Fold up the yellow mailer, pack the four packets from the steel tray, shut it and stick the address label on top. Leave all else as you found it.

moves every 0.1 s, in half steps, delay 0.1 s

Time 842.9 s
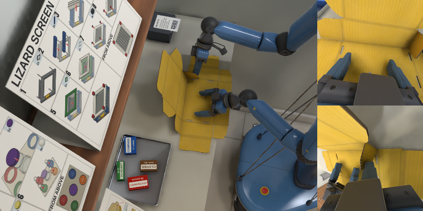C562 R530893496476586455506547588000e621850505 L532901466419555521525500597094e626855391

R471516456502500506500
R465520462502500506500
R466520475502500506500
R474516484
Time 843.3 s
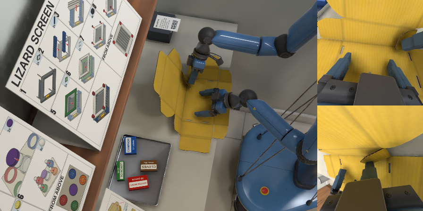C562 R523897488472586457504546589000e619849503 L532901466419555521525500597094e626855390

R499504492501500504500
R526492494501500504500
R550486495503500507500
R566482497505500513500 L501518493498498494500
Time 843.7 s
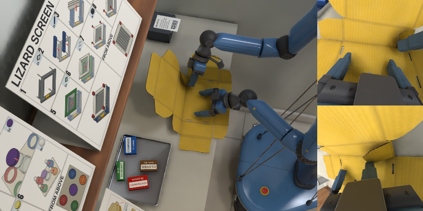C562 R528895487468585459502544590000e626852502 L532901466419555521525500597094e626855390

R579482505507502519500 L493510494497490486500
R588486510511504522500 L484500493495482478500
R591490513514504524500 L486498497495488472500
R591494511515502526500 L494496500494496468500
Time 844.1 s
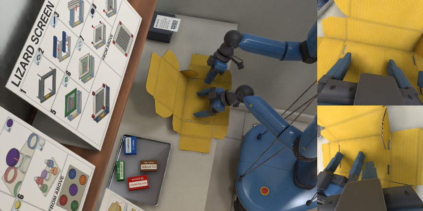C562 R548892488454582467498536593000e653855498 L530901465426566512517500599094e623855395

R587504502518498527500 L498496501495500465500
R579516492522496528500 L500496500495500465500
R569526483522496528500 L499500498495500465500
R561534480523494525500 L498504501494500468500
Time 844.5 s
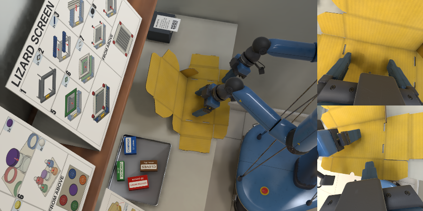C562 R565895487438575478490520597000e681849498 L530900465446584509517500599094e616854402

R556536479522494523500 L496512501494500474500
R552534479520494522500 L496518501497500482500
R540524482516494517500 L500520500
R529516486511494511500 L502520499
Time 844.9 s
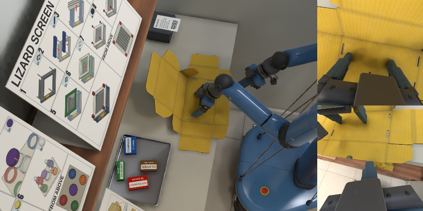C562 R576902482427567485483503598000e694843510 L529902465458590507517500599094e612853406

R514508492505498507500 L502522499
hold
hold
hold
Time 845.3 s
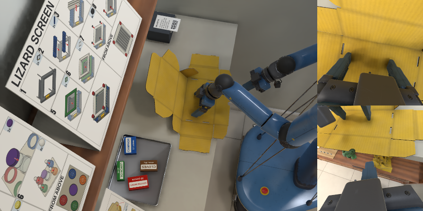C562 R579903481425565486482500598000e694842514 L529902465457590507517500599094e612853406

hold
hold
hold
R497500503
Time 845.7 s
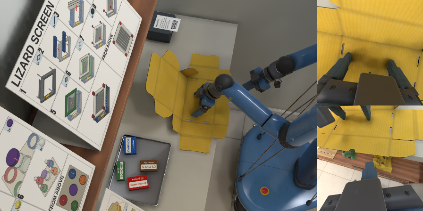C562 R579903481425565486482500598000e694842514 L529902465457590507517500599094e611853406

hold
R496500501
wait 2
R487514501
R476526499502498499500
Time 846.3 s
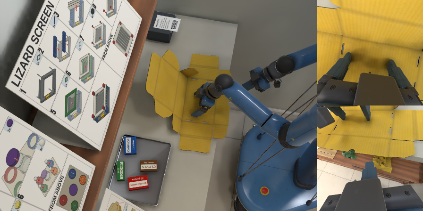C562 R578903481425565486482500598000e694842513 L529902465457590507517500599094e611853406

R468532500
R463530500
R467516498
R471496499
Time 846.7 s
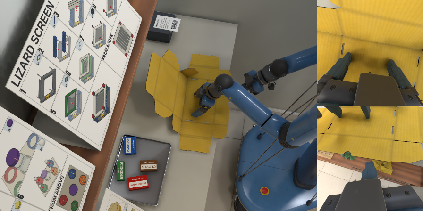C562 R571909481426565486481499598000e687846509 L529902465457590507517500599094e611853406

R480472499 L502522499
R483452500498500501500
R475452502
R465454503
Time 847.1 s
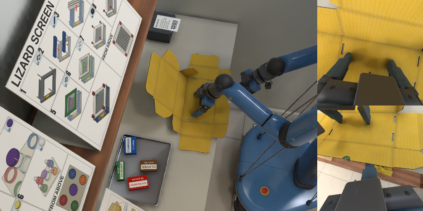C562 R568903481426566486481500598000e687847508 L529902465457590507516500599094e611853406

R454460504
R447468507
R440478507
R438490508
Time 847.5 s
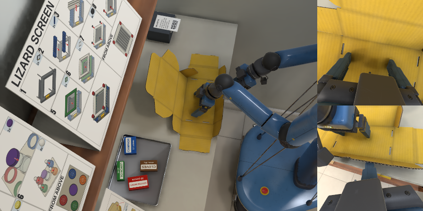C562 R560895482426566486481500598000e680850504 L529902465457590507516500599094e611853406

R441504509
R445512507
R455516505
R467514505
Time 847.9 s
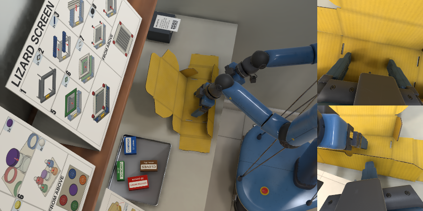C562 R549896484426566486481500598000e670853501 L529902465457590507516500599094e611853406

R491502504
R502502499499500498500 L496502500500500500500
hold
L496502501
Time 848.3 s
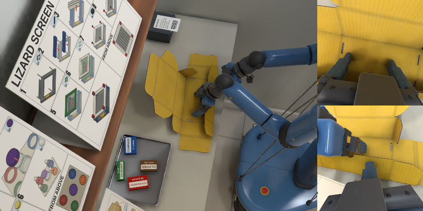C562 R548896484426566486481500598000e670853501 L529902465457590507516500599094e611853406

R500506500
hold
R506504500500500500540 L500504500500500500460
R522498500502498499540 L500510500499498498460
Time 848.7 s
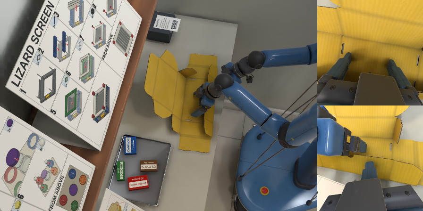C562 R548896484426566486481500598000e671853501 L529902465457590507516500599094e611853406

R536494505501498497540 L499516498499498496460
R550496512499500496540 L499520498
R552498518494504491540 L499522498
R542502524488510481540 L499524498500500500460
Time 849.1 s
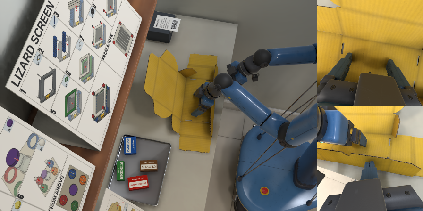C562 R557895486427567485481501598015e680850501 L529902465458590506515500599075e611853407

R532504526483514474540 L499524496500500500460
R528506526482514473528 L497524497499500498460
R526508528482512473500 L497524497499500498460
R521508530482508473500 L497524497499500498462
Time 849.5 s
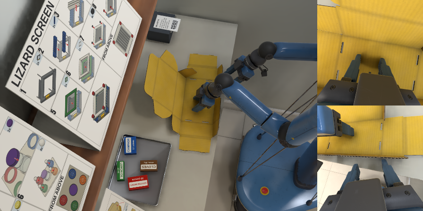C562 R566895491439577483492516598064e680850497 L529902466457590507515500599033e611853407

R513510532480504471500
R502514532478500472500
R494516533479496474500
R486516536477494475500
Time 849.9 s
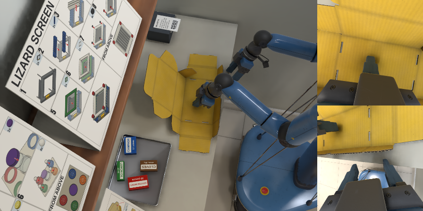C562 R569897498455584471499532595064e669853493 L529902466457590507515500599000e611853407

R486514534478494477500
R486512529481492480500
R488514524487494484500
hold
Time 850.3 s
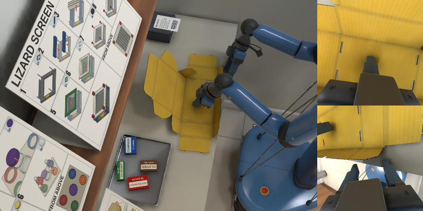C562 R567899503471584454500548588061e654855497 L529902466457590507515499599000e611853407

R491516515502500499500
hold
hold
R490510513 L496518495
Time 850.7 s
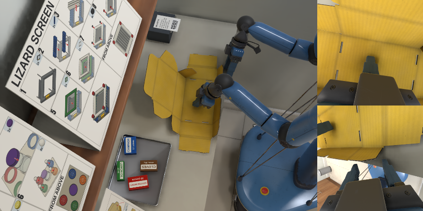C562 R567898504473583452501550587061e653855497 L529902466457590508515499599000e611853407

R490506513505500502460 L496512495497500497540
R492506512505500502460 L497512497497500497540
R492506507503500501460 L497512497497498499540
R494506502503500501460 L497512497500498500540
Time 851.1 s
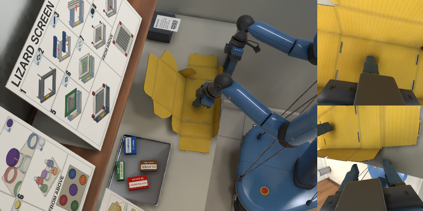C562 R567898505473584453501549587063e653855497 L529902466458591507515500599011e611853407

R494506502 L497512497500500500540
R497502499503500501460 L498512494497500499540
R499500498500500500464 L499512492497500499540
L501512491500500500533
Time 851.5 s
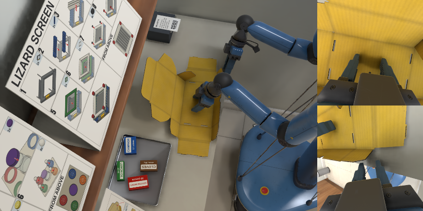C562 R566899506472584454501548588015e654855497 L528902466458591506515500599068e611853407

hold
hold
R496504501
R494510502 L499518498
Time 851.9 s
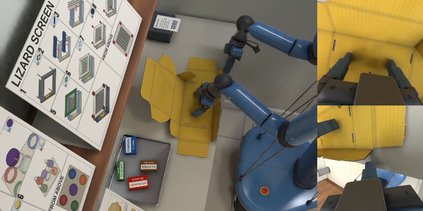C562 R566899505472584453501549587000e653855497 L528902465457590507515500599094e611853406

R492514501 L499522498
R482504509502492506500
R470494516504482509500 L499524498
R460490518503476512500
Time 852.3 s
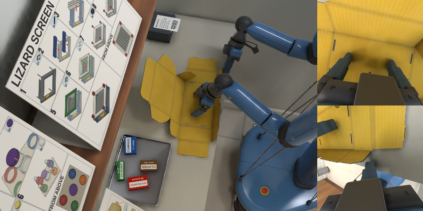C562 R564900507472584453495548588000e650855499 L529902465457590507515500599094e611853406

R454490514504472516500
R450490505504470516500
R449490497504470516500
R451490485504472516500
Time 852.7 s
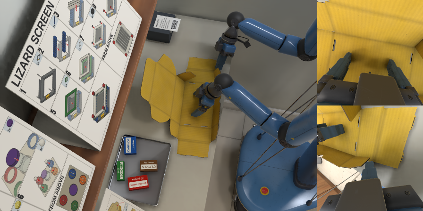C562 R554897509473582449471543585000e640854504 L529902465457590507515500599094e611853406

R453492476504472516500
R462496464504470516500
R469500456504470516500
R481504447503470514500
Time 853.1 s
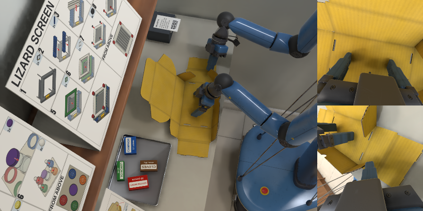C562 R545894503474580447447534578000e633853505 L529902465457590507515500599094e611853406

R493510440503470514500
R508518439503470512500
R512518445503470514500
R512512456504470516500
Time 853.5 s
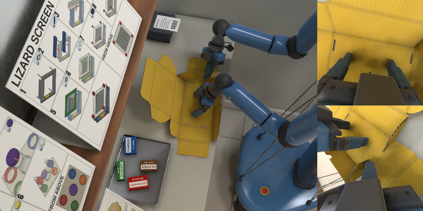C562 R544896491477579443428525564000e634854503 L529902465457590507515500599094e611853406

R515512464504472516500
R517512472503476512500
R513510480501482508500
R503504480502488506500
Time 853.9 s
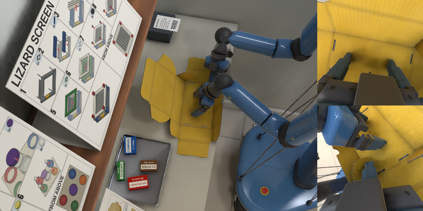C562 R548898483480578441414515549000e637854501 L529902465457590507515500599094e611853406

R493500477505494502500
R488498477505496502500
R487498479506494504500 L499520498499500498460
R482498488510490504500 L500508494499500496460
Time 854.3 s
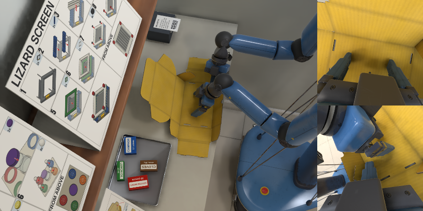C562 R547897478481580443411510545000e637854501 L529902465457590507515500599094e611853406

R475496497514488503500 L498490490499500496460
R467496505520486501500 L498460484501500497500
R465498510523484499540 L500434478501500497460
R471504509524480497540 L514432466505502496460
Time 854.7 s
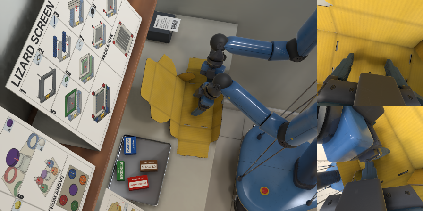C562 R541897478485586452407503536000e628852500 L528896463459591507515500599067e611854405

R480512510526478496540 L531440455509504494460
R483516511528478495540 L550456441512504493460
R483518511526480496540 L560470435519506493465
R489520509521486498534 L566478433520508492500
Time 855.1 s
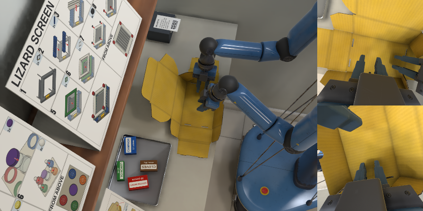C562 R536900481494595469402501520038e618849499 L536884452464592515518491598014e621855396

R495524504513490499500 L567484432520508490500
R499528503 L562500434521510487500
R501526502 L553518440524510486500
R501528502 L540540449528508484500
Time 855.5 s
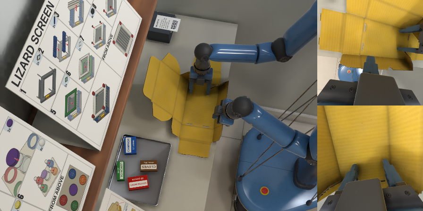C562 R535903481497597476401500514064e616848498 L551882437473590533524473593000e639853389

L525556460527508482500
L507562475520508485500
L494562490513506490500
L487556499
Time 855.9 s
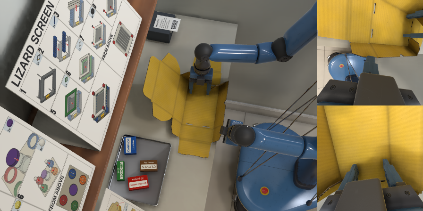C562 R534903482496597477401500515064e615848498 L557893429485584552526453584000e643853393

R502528499 L478548509
L478526511
hold
hold
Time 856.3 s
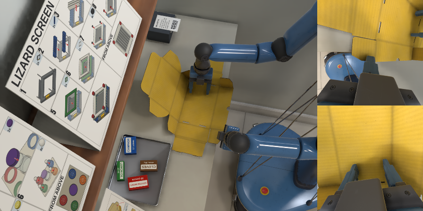C562 R534903482497597477401500515064e616848498 L555900429487584553525452584000e641853393

hold
hold
hold
L497492497
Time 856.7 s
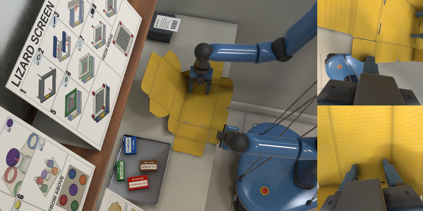C562 R534903482497597477401500515064e615848498 L555900429487584552525452584000e641853393

L499482492
L501480487
L502480484
L501484482
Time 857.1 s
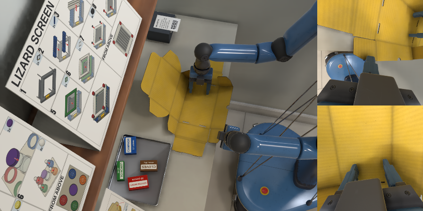C562 R534903482497597477401500515064e616848498 L555896427486584552525452584000e643853394

L500488483
L498494490
hold
hold
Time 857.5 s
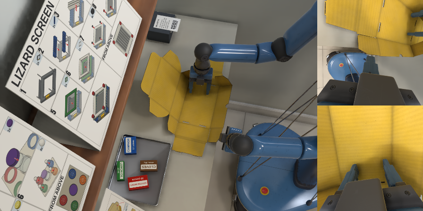C562 R534903482497597477401500515064e616848498 L556894424486584552525452584000e643853395

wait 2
L492504501
L490504502
hold
L494502500
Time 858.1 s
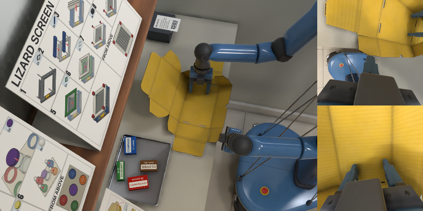C562 R534903482497597477401500515064e616848498 L555894424486584552525452584000e642853394

hold
hold
L502510495504508509500
L504520490506516521500
L500526489507516527500
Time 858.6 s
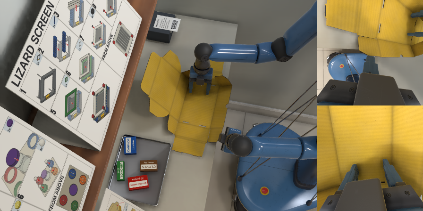C562 R534903482497597477401500515064e616848498 L556895423484582555532452582000e645852396

L493528492506512530500
L473524496505506524500
L455516501503504514500
L447506502498504501500
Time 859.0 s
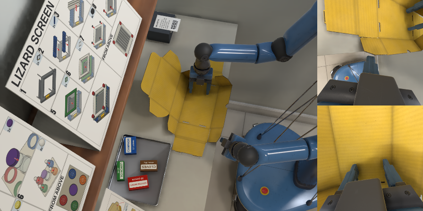C562 R534903482496597477401500515064e615848498 L553900422473576560547456577000e646852397

L446496505496504491500
L452486511496504491500
L462476518496504491500
L467470526496504491500
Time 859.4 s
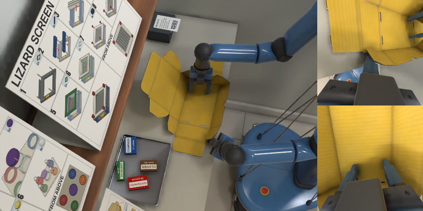C562 R534903482497597477401500515064e616848498 L543898423479578559548456576000e633854395

L473468535496504491500
L480474542498504490500
L487480548499504492500
L495486552499506492500
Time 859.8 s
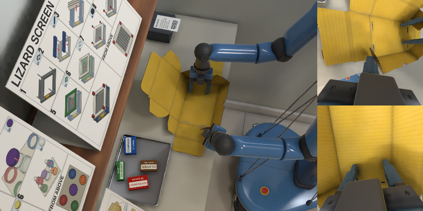C562 R534903482497597477401500515064e616848498 L539892432486581557547454576000e625855394

L504494552498506490500
L510504552498506490500
L516510550496506491500
L521520546496506491500
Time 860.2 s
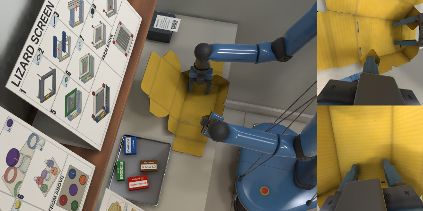C562 R534903482497597477401500515064e616848498 L541891443494583556547453574000e621855395

L524528538498504490500
L521528526499504492500
L513522516499504492500
L494506513500500494500
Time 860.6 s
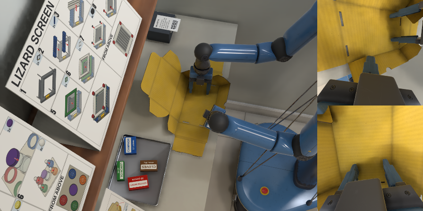C562 R534903482497597477401500515064e616848498 L546896450502584554547451574000e621855395

L476486514499496496500
L460464512499496496500
L449448508500494496500
L445442492500494496500
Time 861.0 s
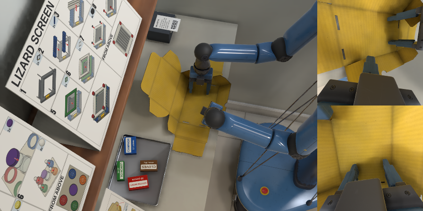C562 R534903482497597477401500515064e616848498 L541891453503584554543450575000e612854398

L445444475500494494500
L439462451499492492500
L433484434498492490500
L430498429498492490500
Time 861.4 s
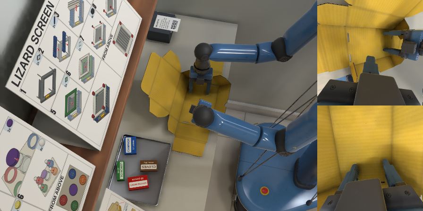C562 R534903482497597477401500515064e616848498 L529880445504584554536449578000e599852398

L429504432498492490500
L421514450498494490500
L413526472497494493500
L410536497498496494500
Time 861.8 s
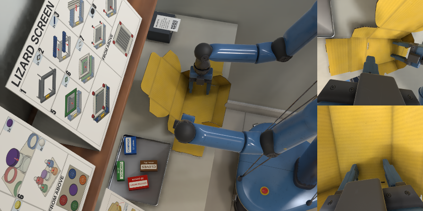C562 R534903482497597477401500515064e616848498 L512882432508584554528447580000e584846396

L411544514
L417546523497500499500
L426546526497500499500
L454548530
